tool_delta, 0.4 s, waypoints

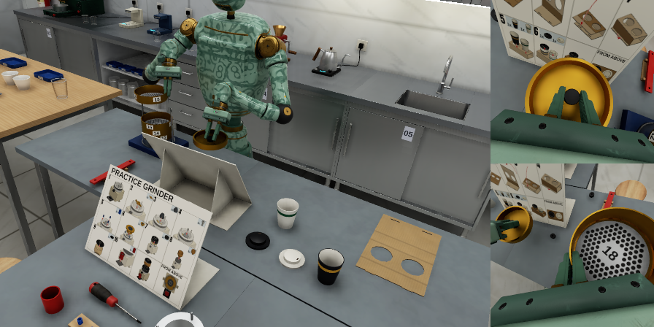R -320 643 1631, -1 83 -56, -100 0 2, 4. L -108 755 1440, -24 80 -55, -92 0 39, 27. Base. Camera 939, 3 52 85, 100 -5 0

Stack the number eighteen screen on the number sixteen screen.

R438497544505499500496 L500500499500500500490 B500500500
